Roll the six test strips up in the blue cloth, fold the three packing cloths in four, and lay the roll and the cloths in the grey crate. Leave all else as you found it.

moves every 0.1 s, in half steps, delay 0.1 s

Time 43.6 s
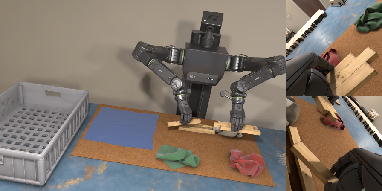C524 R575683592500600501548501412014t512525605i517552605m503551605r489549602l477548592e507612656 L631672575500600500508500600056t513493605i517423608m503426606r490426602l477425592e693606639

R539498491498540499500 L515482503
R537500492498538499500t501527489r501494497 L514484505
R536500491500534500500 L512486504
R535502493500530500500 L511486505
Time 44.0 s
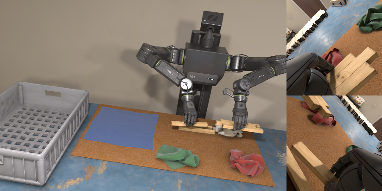C524 R581683590500600500527500404014t512525605i517552605m503551605r490549602l477548592e513613651 L633669575500600500508500600056t513493605i517423608m503426606r490426602l477425592e695605640

R535504493500526500500e548498473 L509488504
R535512495500518500500e545504475 L508488503
R534514497499512502500 L506490502t499476496
R527516500 L505492503
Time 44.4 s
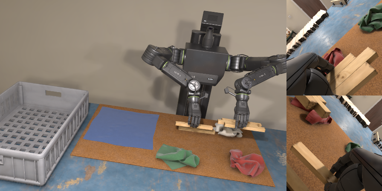C524 R587684588500600501513501401014t512525605i517552605m503551605r490549602l477548592e521613646 L635667575500600500508500600056t513493605i517423608m503426606r490426602l477425592e697604642

R522512501 L503494502
hold
L500496503
R500500503
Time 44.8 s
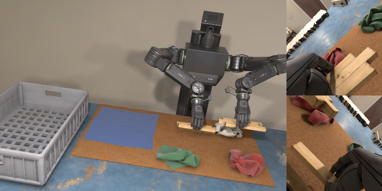C524 R591686588500600500511500401014t512525605i517552605m503551605r490549602l477548592e525614644 L635667575500600500508500600056t513493605i517423608m503426606r490426602l477425592e697604642

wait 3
Rt502527489m500496499r501495498 Lr501505500
R496498502
hold
hold
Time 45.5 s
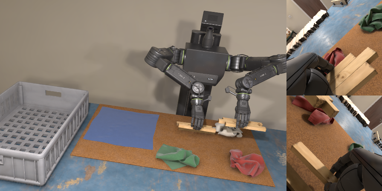C524 R591686588500600500511500401014t512525605i517552605m503552605r490550602l477548592e525614644 L635667575500600500508500600056t513493605i517423608m503426606r490426602l477425592e697604642

hold
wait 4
R500508500500504500500
R500520497500508500500
R499532494500510500500
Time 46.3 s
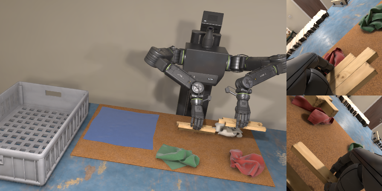C524 R591687588500600500511500401014t512525605i517552605m502552605r490550602l477548592e525614644 L635667575500600500508500600056t513493605i517423608m503426606r490426602l477425592e697604642

R499536494498508499500
R498534499
R499526502
hold
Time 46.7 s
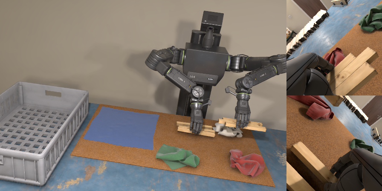C524 R591693586500600500506500400014t512525605i517552605m502552605r490550602l477548592e527619642 L635667575500600500508500600056t513493605i517423608m503426606r490426602l477425592e697604642

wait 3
Rt502524491i500486495r500496498
Rt501511497i500493498m500498499r500498499 Lr500505500
Rt499500500i499500500m500501500r500501500
Rt500499500i499501500l500501500
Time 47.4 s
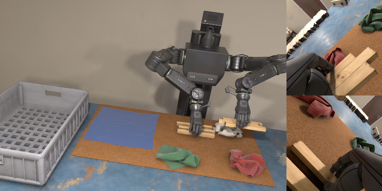C524 R591695587500600500506500400015t513524605i518552606m502552605r490550602l477548592e527620642 L635667575500600500508500600056t513493605i517423608m503426606r490426602l477425592e697604642

Rt500499500i500502500m500502500r500502500l500502500
Rt500499500i500502500m500502500r500502500l500503500
Rt500497500i500504500m500504500r500504500l500505500
Rm500504500r500506500l500507500
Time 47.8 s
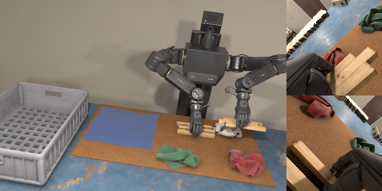C524 R591695587500600500506500400019t513522605i517555606m502554605r490552602l477550592e527620642 L635667575500600500508500600056t513493605i517423608m503426606r490426602l477425592e697604642

R499500502m501503500l500508500
Rt500500499l500506500
Lt499476497
Rt500501500
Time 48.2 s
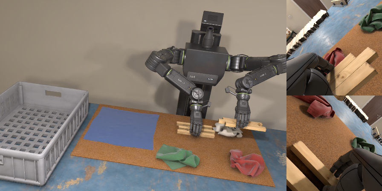C524 R591695587500600500506500400025t513520605i517558606m503558605r490558602l477558592e527620642 L635667575500600500508500600056t513493605i517423608m503426606r490426602l477425592e697604642

Ri500499500
hold
Rr499500500
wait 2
R500486503
R500472503e500480503
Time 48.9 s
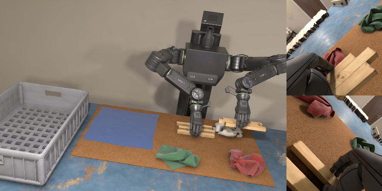C524 R591695587500600500506500400024t513521605i517557606m503558605r489558602l477560592e527620642 L635667575500600500508500600056t513493605i517424608m503426606r490426602l477425592e697604642

R500450503e502470504
R500440507500502500500e500462507
R504444522500506500500
R507462539500510500500
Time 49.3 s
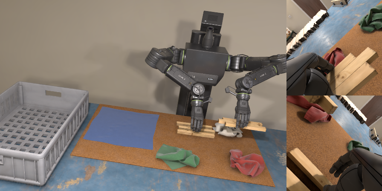C524 R591687587500600500505500400024t513521605i517557606m503558605r489558602l477560592e526615643 L635667575500600500508500600056t513493605i517424608m503426606r490426602l477425592e697604642

R510482549502512501500 Li499504500
R510496549502512501500
R508502540500510500500 Li500504500
R506502529500508500500 Lm501512498
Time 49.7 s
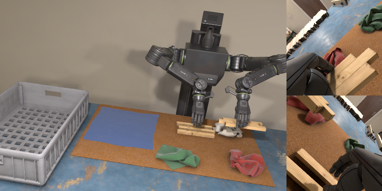C524 R592684594500600500498500400024t513521605i517557606m503558605r489558602l477560592e526612644 L635667575500600500508500600056t513494605i517424608m503427606r490427602l477425592e697604642

R503500517
hold
R499500504 Lm500512498
hold
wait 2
